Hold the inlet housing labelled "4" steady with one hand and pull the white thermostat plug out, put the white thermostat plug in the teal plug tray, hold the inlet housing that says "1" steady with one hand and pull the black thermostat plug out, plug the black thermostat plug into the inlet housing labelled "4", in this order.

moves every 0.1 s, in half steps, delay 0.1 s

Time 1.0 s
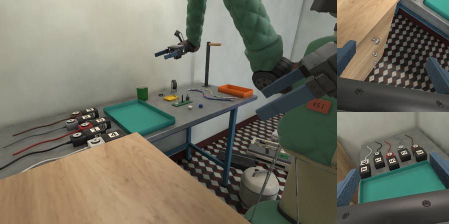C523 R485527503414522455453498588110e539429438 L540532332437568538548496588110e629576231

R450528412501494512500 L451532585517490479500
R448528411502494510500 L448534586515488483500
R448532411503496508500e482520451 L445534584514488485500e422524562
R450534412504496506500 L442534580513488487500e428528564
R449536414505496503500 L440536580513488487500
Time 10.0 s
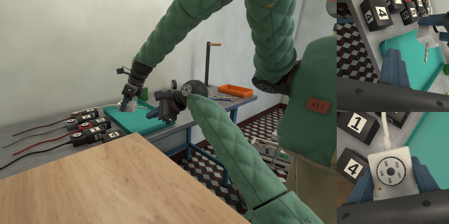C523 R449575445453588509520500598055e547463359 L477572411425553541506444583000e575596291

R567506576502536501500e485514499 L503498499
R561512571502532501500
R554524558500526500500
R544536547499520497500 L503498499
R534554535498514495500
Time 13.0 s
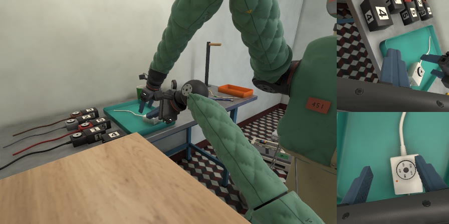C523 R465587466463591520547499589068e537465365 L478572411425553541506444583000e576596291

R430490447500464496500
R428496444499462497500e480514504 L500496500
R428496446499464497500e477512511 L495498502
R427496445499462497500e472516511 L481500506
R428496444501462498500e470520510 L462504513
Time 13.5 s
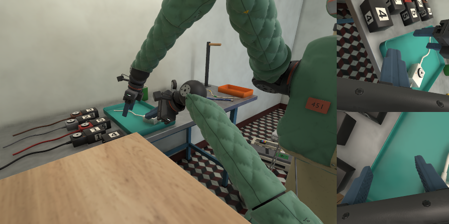C523 R446585452463593507515498599068e535466366 L476573411425553541506444583000e575596292

R426496443501462498500e470520512 L442508518
R429496445499462497500e466524514 L426514523
R429498445499462497500e461526516 L411516525
R429498445499464497500e458528517 L404516526
R428498444499464497500e454532520 L404514526
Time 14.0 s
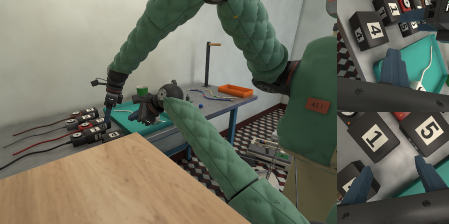C523 R425586437466594495479498598068e529468370 L456577417426553541506444583000e570593301

R429502445499462497500e452538521 L409514526
R431504445499462497500e451542522 L417512523
R439506452499466497500e451542522 L432512520e471456539
R447506458499472497500e454542520 L450506515e475446523
R459504466501478498500e458538517 L467498508e481464520
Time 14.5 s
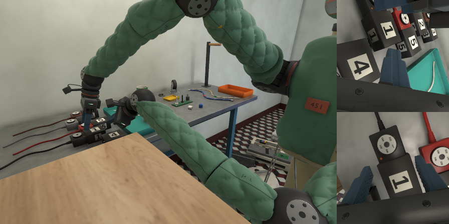C523 R406588423473595484449500586068e520474375 L433582424426553541506444583000e562586315

R470502474500484500500 L482500504
R483498485499490502500
R493498492500494500500 L502494501
hold
hold
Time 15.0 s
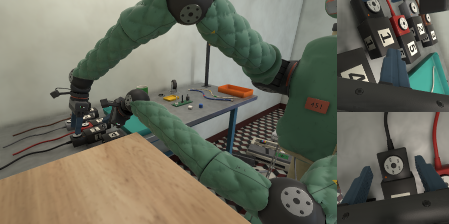C523 R400589418476595482439500579068e515478377 L429582425425553541506444583000e559581317

R502496501499500502500
hold
hold
Le497490501
Le492462489
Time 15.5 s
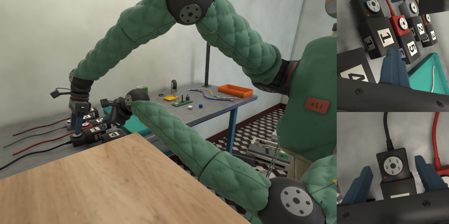C523 R399589419475595481439500579068e515478378 L429582425425553541506444583000e559581317

Le488440483
L503496499e488432483
Le488428487
Le491430491
Le489432499
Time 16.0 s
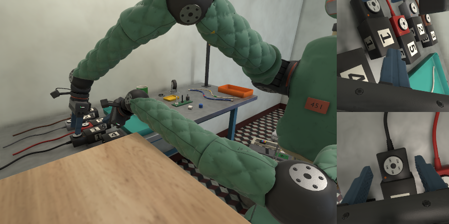C523 R399589419475595481439500579068e515478378 L429582425425553540506444583000e557565311

Le494434499
Le494432504
Le494432508
Re486526502 Le493430514
Le496434516
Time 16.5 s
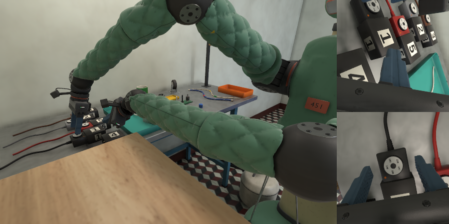C523 R399589419475595481439500579068e515478378 L429582425425552540506444583000e556545309

Le496432522
Le495436529
Le496442530
Le500440531
Le500440536
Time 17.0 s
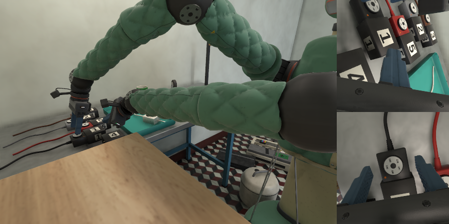C523 R399589419475595481439500579068e515478378 L429582425425552541506444583000e556526313

hold
hold
hold
hold
hold
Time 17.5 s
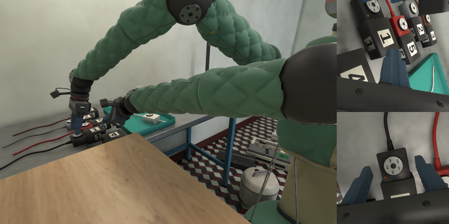C523 R399589419475595481439500579068e515478378 L429582425425553541506444583000e556517316

R504496500
R504502500 L500502504
R503512499 L492508507
R503528499 L478518513e484538537
R501540498 L467526517e481558542
R501542498 L469528518e483558543
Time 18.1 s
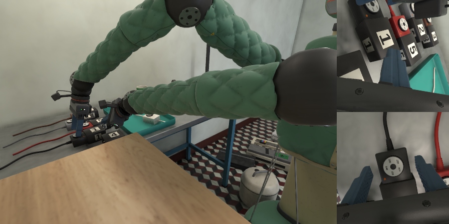C523 R400593419475595481439500579068e514480377 L426585426425553541506444583000e555520319

R503538499 L476526513e485562535
R504528500 L487522507e488562523
R504518500 L498520504e493554514
R504508500 L502518501e493544514
R503500499500500500474 L503516499
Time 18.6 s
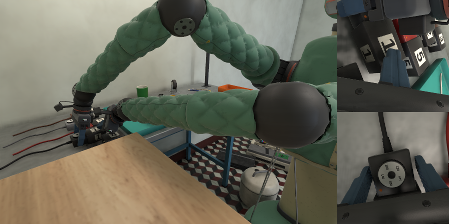C523 R399603418475595481439500579068e511485378 L420592430425553541506444583000e552533324

L503520499
L503522499
L503524499
hold
hold
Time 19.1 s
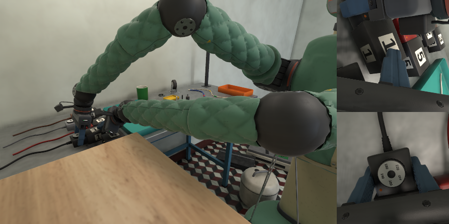C523 R400603418476595481439500579055e510485378 L420593430424551541507444582000e552536324

R500500500
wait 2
R496500498 L504524502
R492498494 L505522503
R482498487 L509522504
R473498478 L512522508
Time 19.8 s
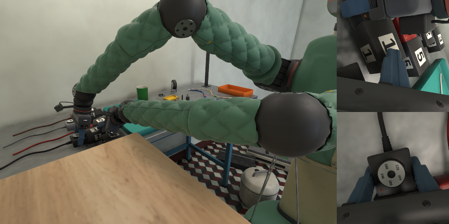C523 R400603418476595481440500580055e510486378 L420593430424550541507444582000e552537324

R467498472e485530504
R459498466
R451496460 L521522515498502490500
R445496454
R446496455e476544504 L520522514
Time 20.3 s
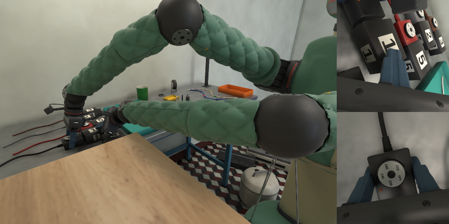C523 R391603412476595481439501579055e508491377 L419593429423550539506445583000e552537324

R463496470 L510522503
R480490481 L507522499
R490492488 L505522498
hold
hold
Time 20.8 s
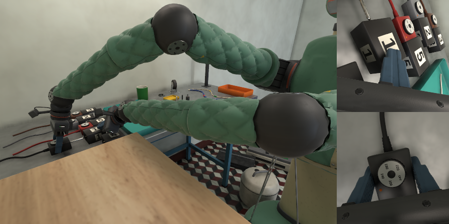C523 R383603406475595481439500579055e506496377 L420593430424551541507444582000e552536324

hold
hold
hold
R501496498
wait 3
R502486501 L505516498
R503472499 L505506498
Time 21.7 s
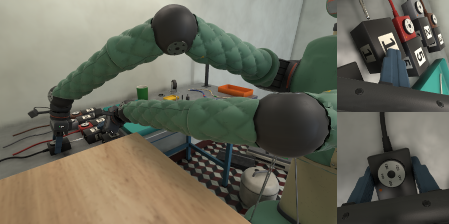C523 R383603406475595481439500579055e506496377 L420593430424551541507444582000e552536324

R505450498e500492504 L510490494e500486509
R512434495e508482502 L519470489e502474496
R528424489e518476491 L538448481e510466471
R546428480499502502500e529474479 L561444472498500499500e515464452
R563446473498504504500e538474470 L574456463496500498500e521468441
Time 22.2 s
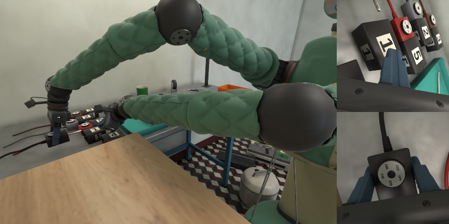C523 R385592404475595481439500579055e511488375 L423588428425553540505444583000e554530319

R572474467496504503500e540480464 L581474467496500496500e522474442
R570504468496504504500e534492468 L581490467494502495500e520480443
R561530472496504504500e523504471 L580500466494502495500e522484446
R547550481500502500500e504526478 L570506472494500495500e518488455
R533558487502502496500e487542480 L555504479495500497500e513492469
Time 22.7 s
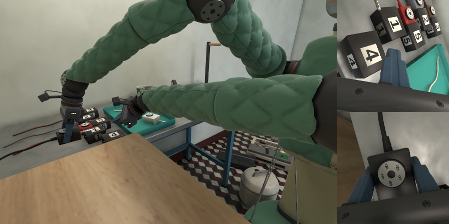C523 R402588396471593479442500582055e525478366 L444581418427556538504448585000e561521301

R518558496503502495500e478550487 L538502487
R509550500504500496500e472550493 L522500491
R504534500e475544496 L511500496499500497500
R503516499e480532499
R504504500500500500500e484526501
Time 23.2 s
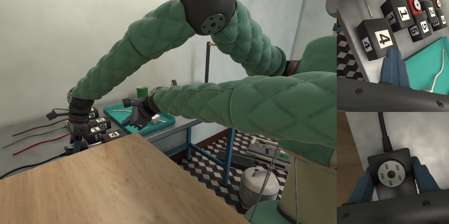C523 R406602395474595482443500582055e523485363 L452582414428559536503450587000e563518295

Re486522502
hold
hold
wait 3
L504498500
R504494502
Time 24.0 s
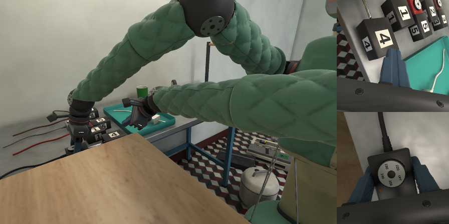C523 R406603395474595482443500582055e523485363 L452582415428559536503450587000e563518296

hold
R502496501
hold
R504496502 L499500502
R508494502 L493506505
R510494503 L484514510
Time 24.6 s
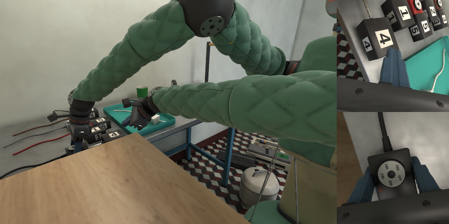C523 R407603395474595482443500582055e523485363 L451583415428559536503450587000e563518296

R513496506 L472524515
R514496507 L467530517e479532537
R514496507 L471530517e479534537
R514494507 L481526511e485534526
R513494506 L494524504e490532515
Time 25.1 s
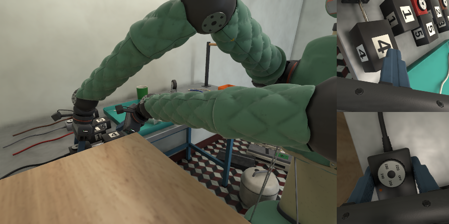C523 R409604397474595482443500582055e523483363 L444590419428559536503450587000e559524303

R509494504 L500520500e492526512
R507496504 L503518499e493524510
L503522499e493524510
L503526499e496520507
L503528499
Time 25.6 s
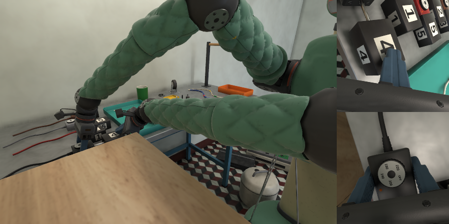C523 R411603398474595482443500582055e524483363 L443593419427557537504450586000e558528304

hold
hold
L502528501
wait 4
R501494498
hold
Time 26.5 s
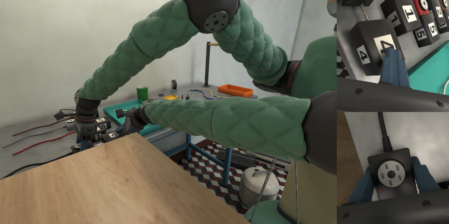C523 R411603398474595482443500582055e523484363 L443593419426557537505449586000e559530303

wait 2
R504496502
R507496504
R513496509 L502526501
R521498513e496500503
R525498517e496498503 L501526498
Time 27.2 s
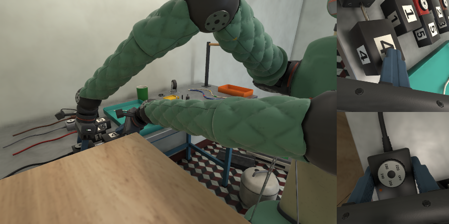C523 R412603399474595482443500582055e524483363 L443593419426557537505449586000e559529303

R526498520e497500501 L497526496
R528498521e499500502 L494526495
R525498517e499500502 L490526493
R525500517e499500502 L489526490497500496500
R525500517 L487526489
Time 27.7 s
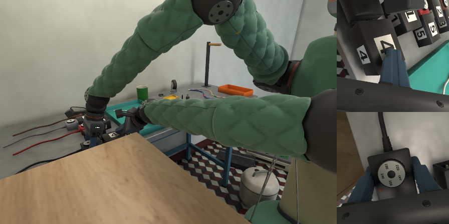C523 R418603402474595482443500582055e525480364 L443593419427557538505449586000e559529304

R531500522
R537500525 L486526488
R535500524
R533500523
R529500519
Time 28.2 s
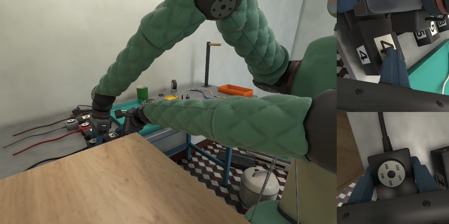C523 R423603406473595482443500582055e527477364 L443593419428557539505448585000e559529303

R523500516
Re495504502
hold
hold
hold
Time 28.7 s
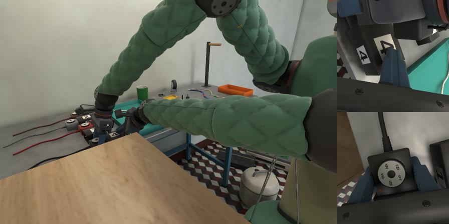C523 R424603407473595482443500582055e527476365 L443593420428557540505448585000e559528303

R519500512 L487526487
R515500510 L487526489
R509500504 L493526492
R504500502 L497526496
R499498497 L501526498
R496498498 L502526501
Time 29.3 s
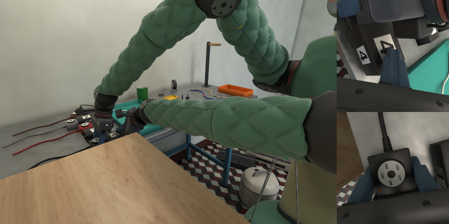C523 R424603407474595482443500582055e527476365 L443593420428557539506449586000e559529303

L504526502
hold
hold
R503498499
hold
hold
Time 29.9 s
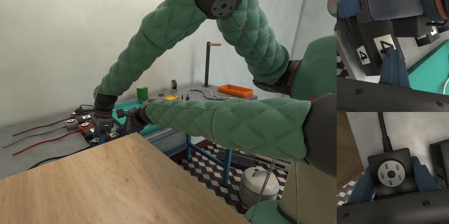C523 R424603407474595482443500582055e527477364 L443593420426556538505449586000e559530303

R501498498
R503496499
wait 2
L503526499
R503496499500500500512
L503524499
L504522502
L504516502
L504510500
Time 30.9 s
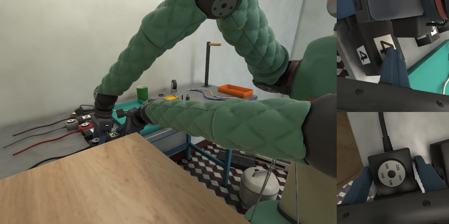C523 R424603407474595482443500582067e527477364 L443593420426556538505449586000e559530303

R498490499 L504502500
R496478498 L511490496e500482504
R501456498 L528466489e508468488
R505434498500500500540 L547442483498500499540e517462470
R511414496500500500540 L564432483498500499540e523456462
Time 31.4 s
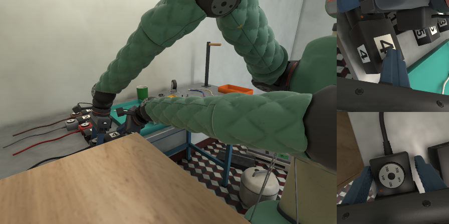C523 R423599407474595482443500582067e529474364 L445590419428558537504450586000e560526301

R513406493500500500540 L572430489500500500540e525454463
R515412492500500500529 L577432503500500500540e521460472
R515424492 L579436513501500498540e521460477
R512446495 L569446514501500498540
R509462496 L558456513500500500534
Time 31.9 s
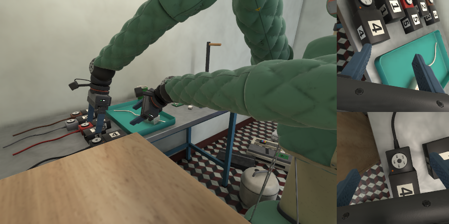C523 R426577405474595482443500582110e540465362 L464572417428558537504450587075e567512292

R506480496 L540470509
L526482506
L513490504
hold
hold
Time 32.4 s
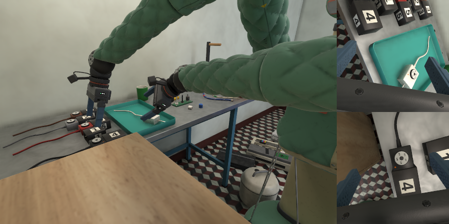C523 R427572404474595482443500582110e543463362 L473565419428558537503450587109e569508289

hold
hold
L503498499
R504496500
hold
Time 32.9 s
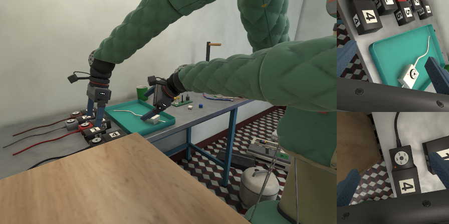C523 R427572404474595482443500582110e543463362 L473565419428558537504450587109e569508289

hold
hold
hold
hold
hold
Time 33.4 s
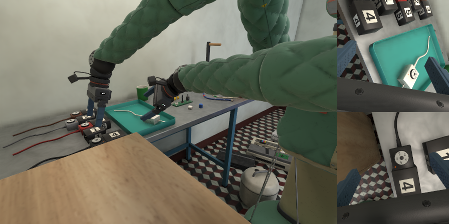C523 R427572404474595482443500582110e543463361 L473565419428558537504450587109e569508289

done
